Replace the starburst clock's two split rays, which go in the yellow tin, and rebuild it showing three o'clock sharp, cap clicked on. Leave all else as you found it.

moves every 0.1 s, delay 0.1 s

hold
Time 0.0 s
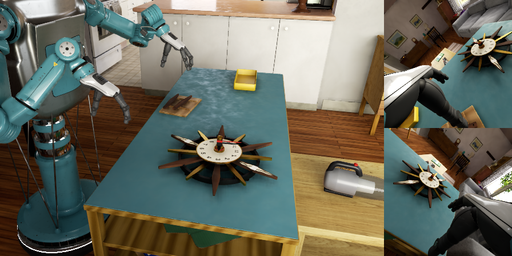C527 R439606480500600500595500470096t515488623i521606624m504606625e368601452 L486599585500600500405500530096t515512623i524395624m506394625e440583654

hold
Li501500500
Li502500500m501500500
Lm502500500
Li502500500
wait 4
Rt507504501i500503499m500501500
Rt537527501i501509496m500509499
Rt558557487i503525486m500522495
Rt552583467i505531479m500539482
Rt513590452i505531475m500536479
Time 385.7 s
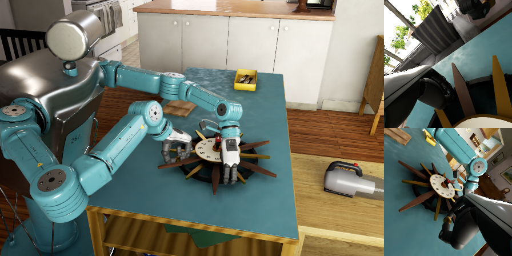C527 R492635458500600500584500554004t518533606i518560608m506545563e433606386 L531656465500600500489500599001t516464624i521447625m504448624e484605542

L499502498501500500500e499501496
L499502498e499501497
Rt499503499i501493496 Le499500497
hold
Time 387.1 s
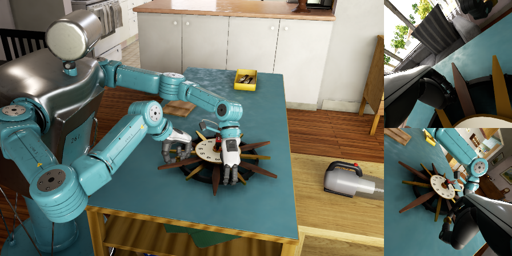C527 R492635458500600500584500554004t517533606i518559608m506545563e433606385 L531655464500600501488499599001t516463624i523447625m503447625e483605541

L499500500t502477490i498511495m501504498
Lt501493498i499503499m500501499
Lt500501500i500499500m500499500
Lt500502500i500499500m500499500
Lt500502500i500498500m500498500
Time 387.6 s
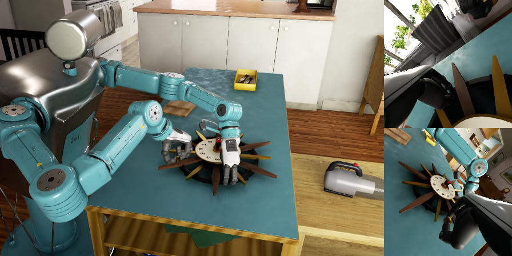C527 R492635458500600500584500554004t517533606i518559608m506545563e433606386 L531655464500600500488500599004t516464624i523445625m503446625e483605541

Lt500502500i500498500m500498500
Lt500505500i500494500m500492500
Lt500508500i500491500m500489500
Lt500506500i499492500
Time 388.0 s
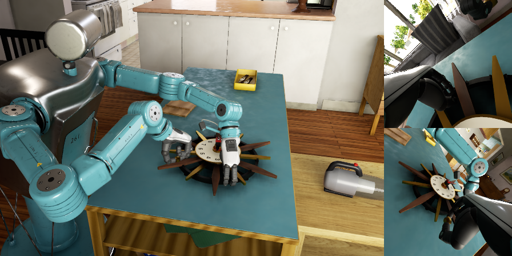C527 R491635458500600500584500554004t517533606i518559608m506545563e433606386 L531655464500600501488499599012t516468624i523441625m503441625e483605541

Li499494500m501495500
hold
Li499499500
hold
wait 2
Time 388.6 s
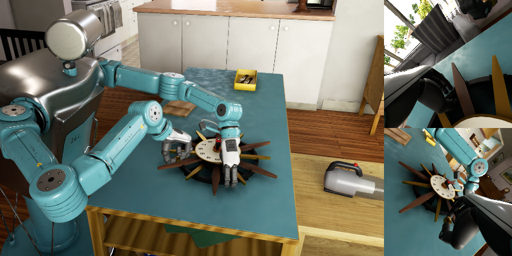C527 R491635458500600500584500554004t517533606i518559608m506545563e433606386 L531655464500600501488499599024t516473624i521434625m504434625e483605541

L500502500
L500504500
L500501500501500500500
L500496500
L500491500
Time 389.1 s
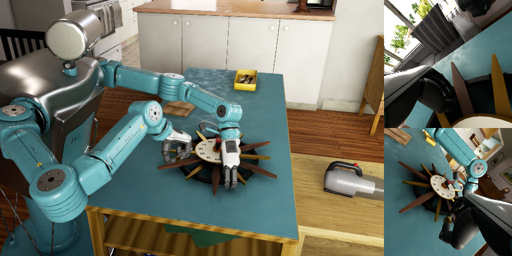C527 R492635458500600500584500554004t517533606i518559608m506545563e433606386 L531656464500600501488499599024t516473624i521434625m504434625e483606541

L500488500
L500486500
Rt501503498 L500485500
L500484500
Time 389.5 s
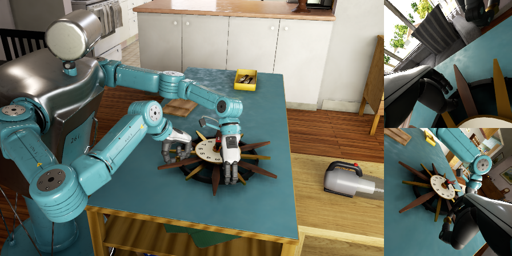C527 R491635458500600500584500554004t517533606i518559608m506545563e433606386 L531652464500600502488498599024t516473624i521434625m504434625e484603541

L500483500
L500485500
L500489500
L500494500
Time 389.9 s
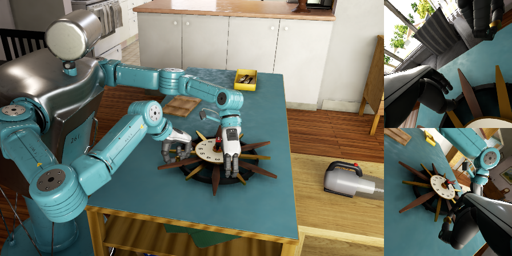C527 R491635458500600500584500554004t518533606i518559607m506545563e433606386 L531645464500600502488498599024t516473624i521434625m504434625e484600541

hold
hold
L500500500
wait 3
L500501499
hold
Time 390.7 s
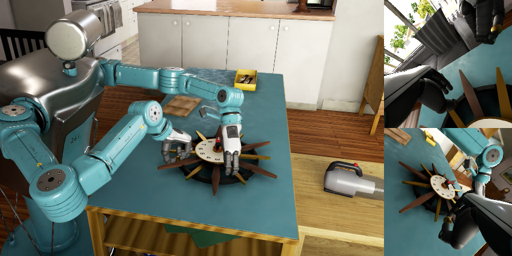C527 R491635458500600500584500554004t518533606i518559607m506545563e433606386 L531643464500600502488498599024t516473624i521434625m504434625e484599541

hold
hold
L500493500
L500485500
L500475500
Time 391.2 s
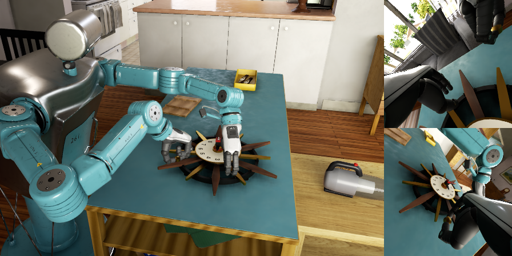C527 R492635458500600500584500554004t518533606i518559607m506545563e433606386 L531643464500600502488498599024t516473624i521434625m504434625e484599541

L500468501
L502463507
L504464515e500479509
L509474530500499500500e504485523
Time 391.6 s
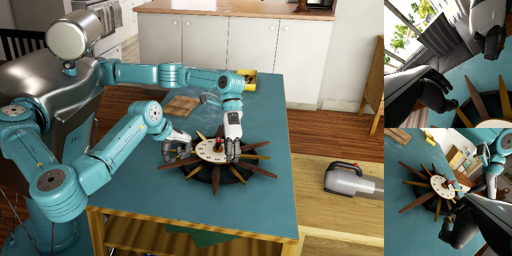C527 R491635458500600500584500554004t518533606i518559607m506545563e433606386 L531630465500600502488498599024t516473624i521434625m504434625e483592540

L512485543499498500500e507494538
L514494550499497500500e507500542
L514498551e503502541
L514501551500498501500
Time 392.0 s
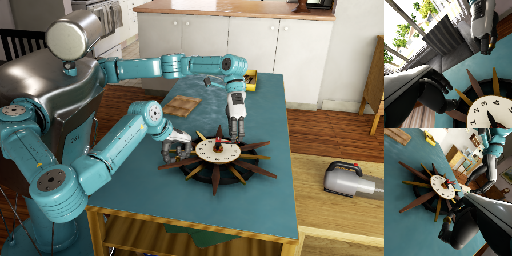C527 R492635458500600500584500554004t518533606i518559607m506545563e433606385 L536622481500600501486499599024t516473624i521434625m504434625e486589554

R500499500 L515504551500498501500
R500493500 L515507551500498500500
R501487502 L514509550500498500500
R507483509 L513513549500498500500
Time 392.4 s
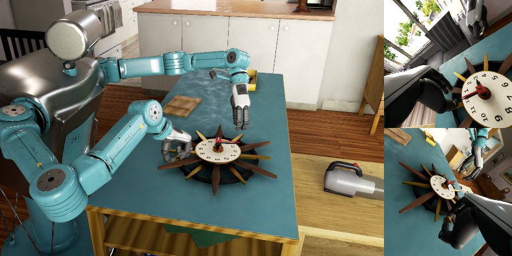C527 R491634458500600500584500554004t518533606i518559607m506545563e433605386 L542624503500600500483500599024t516473624i521434625m504434625e486591568

R515481518500501500500 L513518546500498500500e496508524
R523484528500502500500 L511524539500498500500e496509520
R529489535500503500500 L509528530500498500500
R533494539500503500500 L505529517
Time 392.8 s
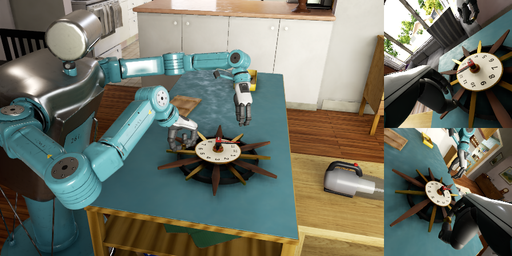C527 R497626465500600500585500553004t518533606i518559607m506545563e441601393 L548631522500600500480500598024t516473624i521434625m504434625e484595579

R534497541 L502528507
R534501541500502499500 L500522500
R533504540500503499500 L500516499
R531508538500503499500e516495543 L500509500
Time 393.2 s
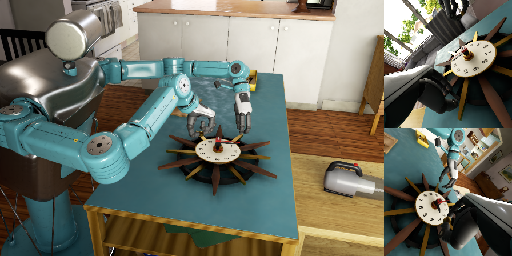C527 R512625482499600500587501550004t518533606i518559607m506545563e453599411 L549642526500600500479500598024t516473624i521434625m504434625e484601581

R529511535500502499500 L500503500
R524514528500502499500
R517517520
R509517510
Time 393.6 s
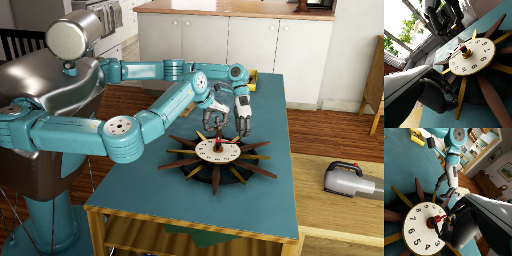C527 R524629496499600500588501547004t518533606i518559607m506545563e459597429 L549645526500600500479500598024t516473624i521434625m504434625e484602581

R504515504
R501508501
Rt499503499
R500500500
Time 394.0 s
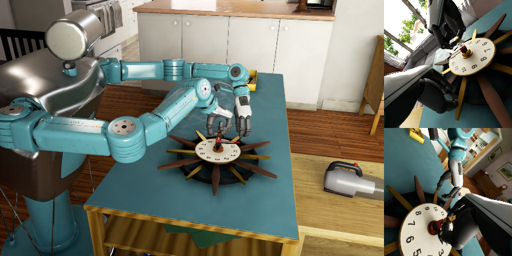C527 R526635499500600500589500546004t518533606i518559607m506545563e460600432 L549645526500600500479500598024t516473624i521434625m504434625e484602581

hold
hold
R500502500500500498500
R499503500499500496500
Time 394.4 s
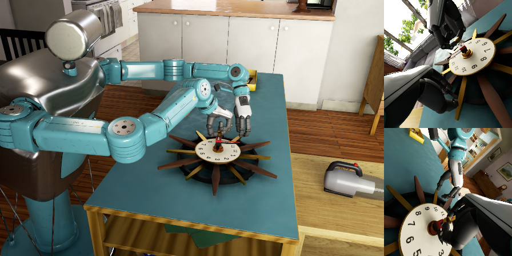C527 R526635499500600500589500546004t518533607i518559607m506545563e460600432 L549645526500600500479500598024t516473624i521434625m504434625e484602581

R500504499498500496500
R500504499498500496500
R500504500
R500503500
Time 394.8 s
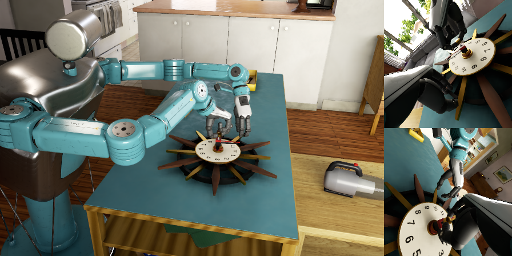C527 R526636499506600498589496546004t518533607i518559607m506545563e460602431 L549645526500600500479500598024t516473624i521434625m504434625e484602581

hold
hold
hold
R500501500
hold
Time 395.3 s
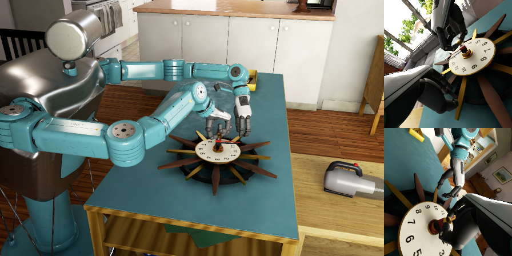C527 R526637499506600497589496546004t518533607i518559607m506545563e460602430 L549645526500600500479500598024t516473624i521434625m504434625e484602581

R500502499
R500502499
R500503500
R500503500
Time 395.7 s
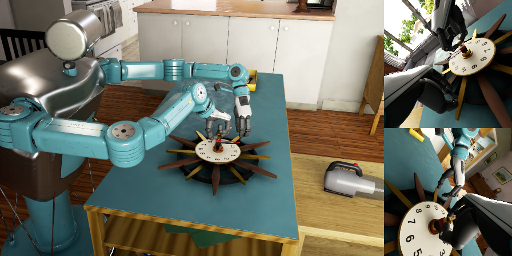C527 R526638499506600497588495546004t518533606i518559607m506545563e459602430 L549644526500600500479500598024t516473624i521434625m504434625e484602581

R500504500
R500504500
hold
R500500500
